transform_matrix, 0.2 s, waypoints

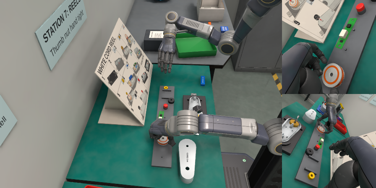R 453 -213 118, 3 34 -94, 10 93 34, 96, tips 15 -12 123, 21 106 124, 4 106 125, -13 107 122, -28 104 102. L 472 144 26, 0 0 -100, -76 64 0, 36, tips 15 -11 112, 15 -82 113, 6 -43 74, -9 -40 66, -22 -39 59. Base. Camera 459 691 794, 12 -72 -69, -99 -11 -6
right matrix: -0.994 0.104 0.033 0.453 0.109 0.935 0.338 -0.213 0.005 0.339 -0.941 0.118; gripper: 0.096; thumb: 0.015 -0.012 0.123; index: 0.021 0.106 0.124; middle: 0.004 0.106 0.125; ring: -0.013 0.107 0.122; little: -0.028 0.104 0.102
left matrix: -0.645 -0.764 0.002 0.472 -0.764 0.645 0.005 0.144 -0.005 0.001 -1.000 0.026; gripper: 0.036; thumb: 0.015 -0.011 0.112; index: 0.015 -0.082 0.113; middle: 0.006 -0.043 0.074; ring: -0.009 -0.040 0.066; little: -0.022 -0.039 0.059
base: 0.000 0.000 0.000

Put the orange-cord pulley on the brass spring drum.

right matrix: -0.994 0.104 0.032 0.453 0.109 0.935 0.337 -0.213 0.005 0.339 -0.941 0.118
left matrix: -0.644 -0.765 0.004 0.471 -0.765 0.644 0.004 0.143 -0.006 0.000 -1.000 0.015; thumb: 0.015 -0.012 0.112
